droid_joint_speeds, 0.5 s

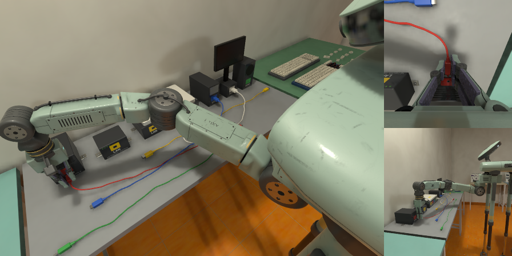R joints -17 103 -92 56 100 -95 73, 698 466 56, 3 0 -100, 0 100 0, 12. Torso joints 562. Base. Camera 136 326 591, 62 -41 -67, -60 -80 -6

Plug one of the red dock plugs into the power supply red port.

[-0.09, 0.00, -0.06, -0.27, 0.02, 0.00, -0.18, 1.00, -0.001, 0.000, 0.000, 0.000]
